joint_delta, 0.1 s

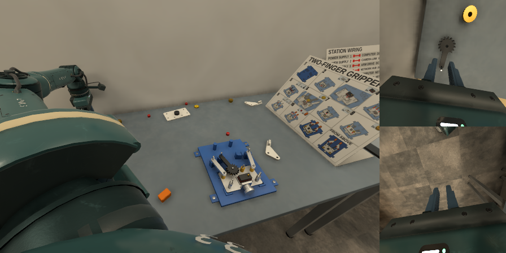R joints 96 84 -83 127 -82 100 -108, 329 -350 170, 0 0 -100, 48 88 -1, 18. L joints 85 99 -106 43 -74 77 -81, 161 796 44, 0 -1 -100, -40 -92 1, 28. Torso joints 343. Base. Head 46 40. Camera 88 61 481, 53 55 -64, 72 -69 0

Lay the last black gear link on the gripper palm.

L499499498499502497499500 B500500500
